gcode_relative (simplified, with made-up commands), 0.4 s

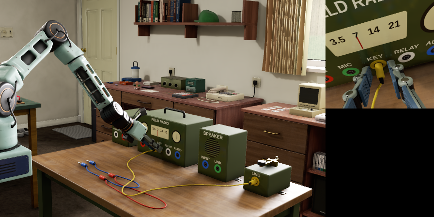R 693 22 60, 78 -1 -62, 0 -100 1, 32. Base. Camera -381 -1200 541, 66 73 -19, 74 -67 2

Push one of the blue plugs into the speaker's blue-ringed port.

G91 G1 X-23.9 Y1.1 Z18.8 A0.0 B0.0 C1.0 S32.2
